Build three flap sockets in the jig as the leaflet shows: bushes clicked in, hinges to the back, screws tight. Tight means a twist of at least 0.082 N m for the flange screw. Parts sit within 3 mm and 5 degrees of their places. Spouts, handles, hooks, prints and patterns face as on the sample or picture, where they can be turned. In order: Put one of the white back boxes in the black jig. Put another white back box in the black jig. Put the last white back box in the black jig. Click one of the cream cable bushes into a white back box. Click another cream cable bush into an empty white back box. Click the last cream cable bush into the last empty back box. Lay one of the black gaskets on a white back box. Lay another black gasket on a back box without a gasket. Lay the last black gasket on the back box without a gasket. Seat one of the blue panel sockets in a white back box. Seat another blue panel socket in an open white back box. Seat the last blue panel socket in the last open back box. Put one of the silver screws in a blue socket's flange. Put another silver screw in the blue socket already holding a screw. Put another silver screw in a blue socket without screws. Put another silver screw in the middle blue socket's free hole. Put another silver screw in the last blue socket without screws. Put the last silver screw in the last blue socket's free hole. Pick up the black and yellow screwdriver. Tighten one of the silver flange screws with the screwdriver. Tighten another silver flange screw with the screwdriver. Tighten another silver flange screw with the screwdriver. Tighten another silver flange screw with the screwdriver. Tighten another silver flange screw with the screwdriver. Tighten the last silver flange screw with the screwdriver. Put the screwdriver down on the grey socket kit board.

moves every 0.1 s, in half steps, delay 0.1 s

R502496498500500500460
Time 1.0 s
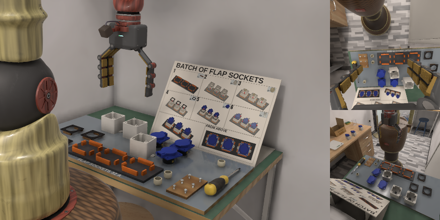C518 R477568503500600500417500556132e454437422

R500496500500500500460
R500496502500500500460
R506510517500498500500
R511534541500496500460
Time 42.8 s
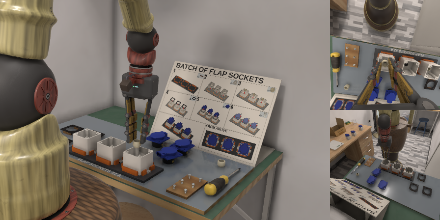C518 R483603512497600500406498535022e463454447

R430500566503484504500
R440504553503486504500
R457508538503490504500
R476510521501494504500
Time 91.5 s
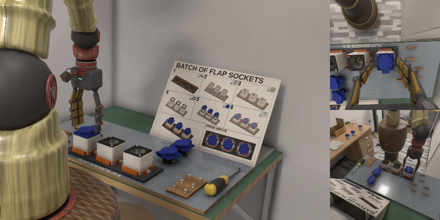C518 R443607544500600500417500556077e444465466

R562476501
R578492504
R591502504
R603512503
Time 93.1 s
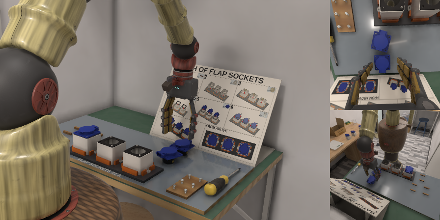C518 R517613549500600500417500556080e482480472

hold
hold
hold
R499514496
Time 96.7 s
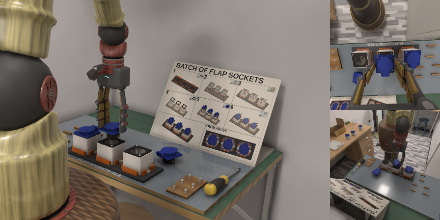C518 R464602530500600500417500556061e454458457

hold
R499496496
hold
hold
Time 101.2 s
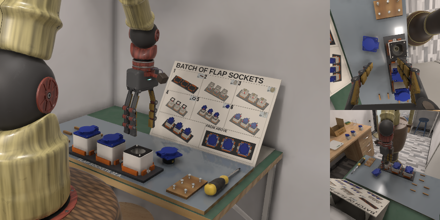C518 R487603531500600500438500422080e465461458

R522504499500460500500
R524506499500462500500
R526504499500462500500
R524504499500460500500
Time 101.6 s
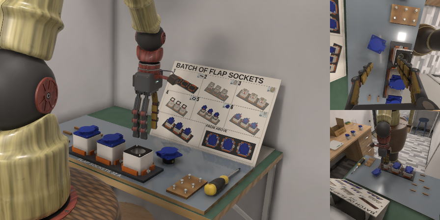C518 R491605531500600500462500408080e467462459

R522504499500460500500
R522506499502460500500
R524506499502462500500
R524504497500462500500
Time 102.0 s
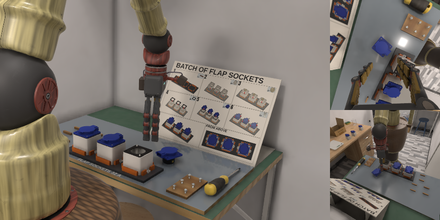C518 R496606532500600500490500401080e470464460

R524504497500460500500
R524506499500460500500
R524508499500460500500
R522508499500460500500
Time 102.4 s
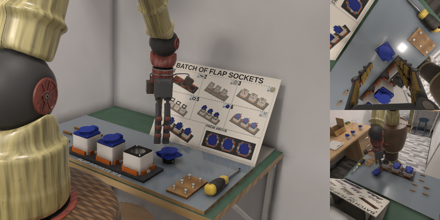C518 R501608532500600500518500402080e473466461

R522506499502460500500
R522508497502462500500
R522508497500462498500
R520510498500462498500
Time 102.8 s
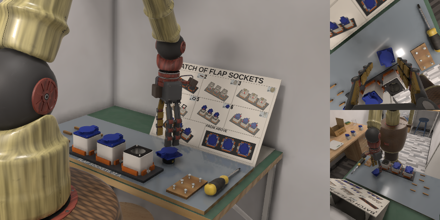C518 R506611532500600500544500410080e475468462

R514508499500468500500
R509508496500476500500
R505504497500486500500
hold
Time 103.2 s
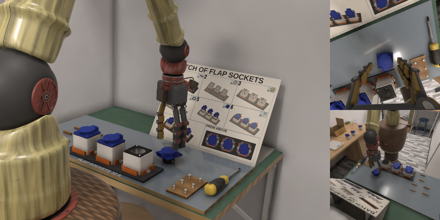C518 R508613532500600500562500422080e477470463

hold
hold
R500514498
R500530498
R499538496
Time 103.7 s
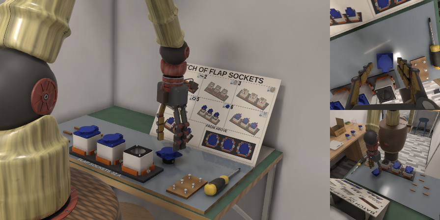C518 R508615532500600500563500422080e478471464

R502528498502500500476
R501518496
R501506496
hold
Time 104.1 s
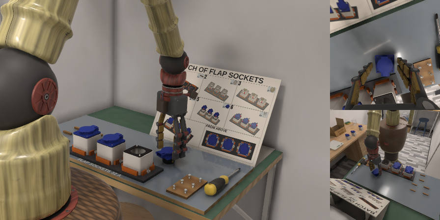C518 R508621533500600500563500422080e479475467

hold
hold
hold
hold
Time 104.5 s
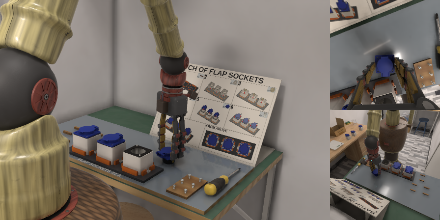C518 R508621532500600500563500422062e479475467

hold
hold
R500492498500510500490
R500484498500522500500
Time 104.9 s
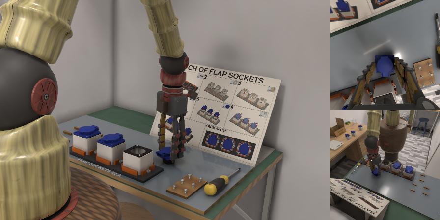C518 R508621532500600500563500422062e479475467

R500478498500532500500
R499474496500538500500
R499474496500540500500
R499474496500540500500
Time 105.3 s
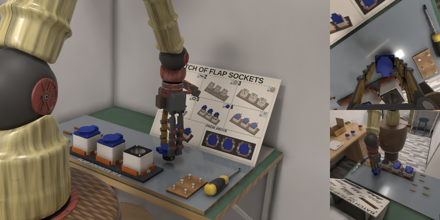C518 R508618532500600500543500410062e478473465

R497476496500538500500
R497476496500538500500
R497476495500538500500
R494476493500540500500
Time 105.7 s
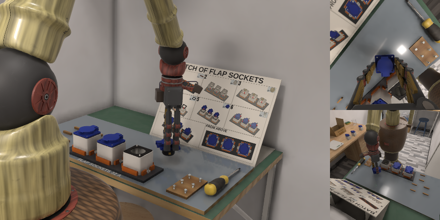C518 R508613532500600500516500401061e477471464

R494476491500540500500
R494476491500538500500
R492476491500538502500
R492478491500540502500
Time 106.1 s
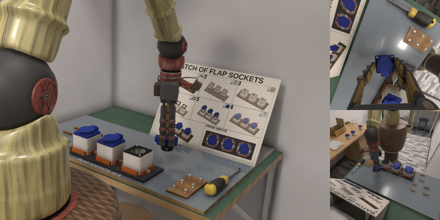C518 R506609531500600500489500401061e476468461

R490480490500540500500
R490480490500538500500
R487482488500538500500
R489482488500538500500
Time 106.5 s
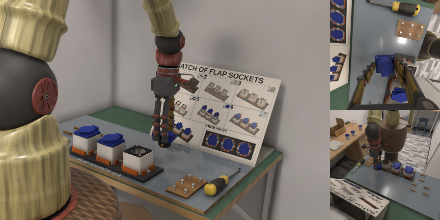C518 R504606529500600500462500408061e474465459

R489482486500540500500
R487484486500540500500
R485486485500540500500
R485486487500538500500
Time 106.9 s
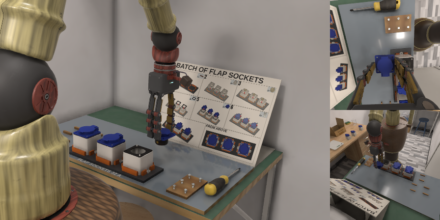C518 R502603527500600500437500422061e472462457

R487486486500538500500
R485488485500538502500
R485488485500540502500
R485490485500540500500
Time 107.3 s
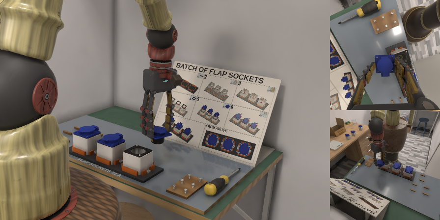C518 R498601525500600500418500442061e471460454

R484492483498538500500
R483492485500538500500
R485492485500540500500
R484492483500540500500
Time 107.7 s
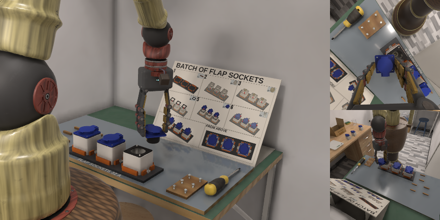C518 R495600523500600500406500467061e469458452

R484492483500538500500
R485492485500538500500
R485494485500540502500
R483496485500540502500
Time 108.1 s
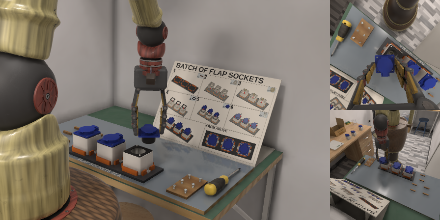C518 R492599520500600500400500494061e467456450

R483496485500538500500
R483496485500538500500
R484498483500540500500
R486500482500540500500
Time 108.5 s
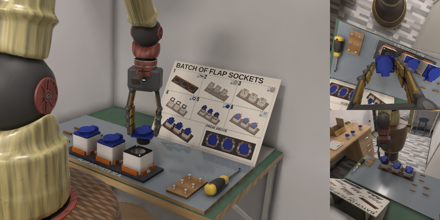C518 R488599517500600500402500522061e465454449

R487504486500538500500
R487508488500538500500
R492510491500532500500
R497510495500524500500
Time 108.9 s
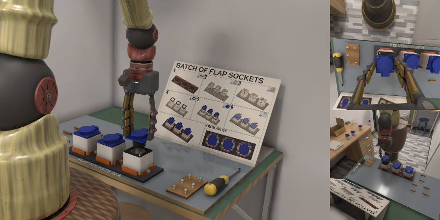C518 R486601515500600500412500548061e464454448

R499504496500514500500
hold
hold
R502510498502500502500
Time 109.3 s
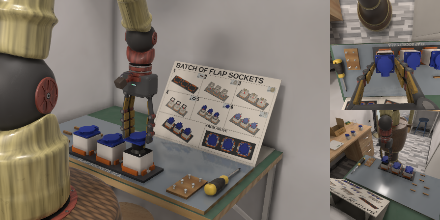C518 R485603515500600500417501555061e464455449

R502526498
R502534498
R500530498500500500500
R499522496
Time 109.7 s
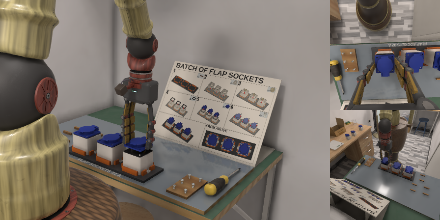C518 R485608515500600500417500556061e465457451

R499514496500500500515
R499506496
hold
hold
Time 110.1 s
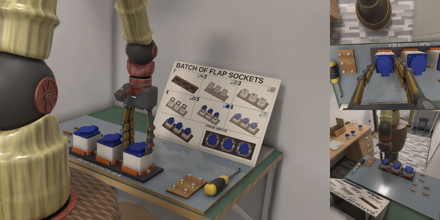C518 R485611515500600500417500556062e465459453

hold
hold
hold
hold
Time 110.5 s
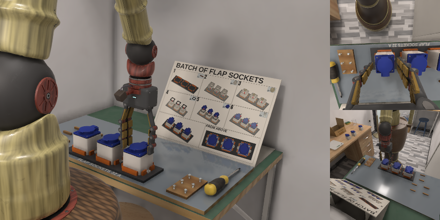C518 R485611515500600500417500556077e465460453

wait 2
R501478496
R501458496
R505434495
R508426490500500500460
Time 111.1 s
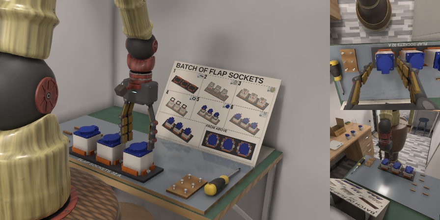C518 R485606515500600500417500556077e465457451

R514430487500500500460
R519444482500500500460
R523468475
R529486472
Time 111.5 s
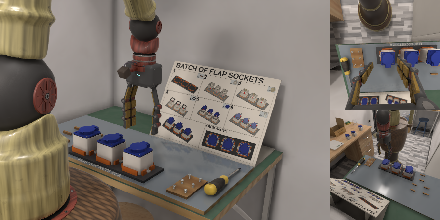C518 R488594512500600501417499556076e463451443

R534506466500500500460
R539522463500500498460
R546544454498500498462e534514515
R554558446e543524520
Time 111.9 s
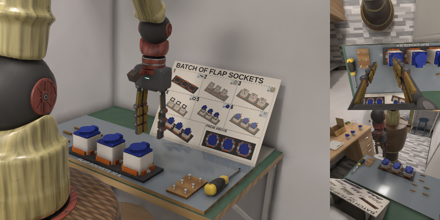C518 R495597505500600500417500556047e466450440

R559566441500500500500e548530516
R559570441e552536514
R554566444e550536514
R547560451e546534517
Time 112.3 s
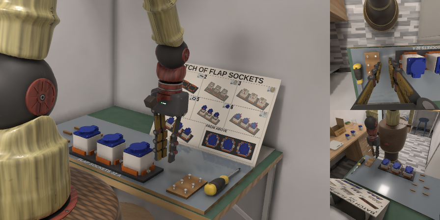C518 R507611494499600500417499556022e475455443

R532544467
R518530480
hold
R501502494
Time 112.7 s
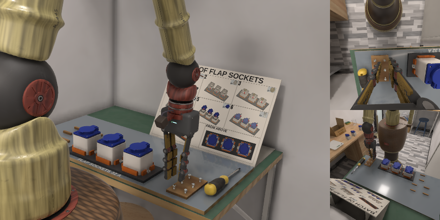C518 R513620489499600500417500556022e482460445

R500496498
hold
hold
hold
hold
